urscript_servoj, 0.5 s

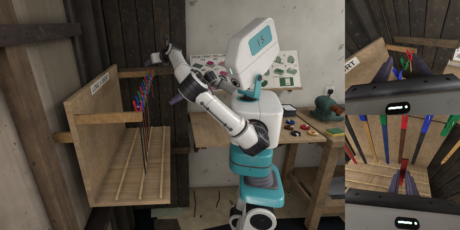R joints 97 54 -64 137 -117 82 64, 479 -124 1230, 81 29 -50, 34 -94 0, 17. L joints 134 10 -96 70 -79 40 30, 585 -149 1444, 67 -66 -33, -70 -71 0, 64. Torso joints 400. Base. Camera 129 1021 1658, 27 -88 -39, -96 -27 -5
servoj([1.6965, 0.9428, -1.1090, 2.3932, -2.0410, 1.4258, 1.1105]) # right
rq_move(221) # right
servoj([2.3325, 0.1675, -1.6678, 1.2259, -1.3757, 0.7015, 0.5267]) # left
rq_move(127) # left
set_torso([0.400])
set_base([0.000, 0.000, 0.0000])

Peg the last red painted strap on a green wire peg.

servoj([1.6977, 0.9385, -1.1101, 2.3920, -2.0421, 1.4287, 1.1126]) # right
rq_move(255) # right
servoj([2.3327, 0.1713, -1.6679, 1.2285, -1.3758, 0.7024, 0.5250]) # left
set_base([0.000, 0.000, -0.0601])
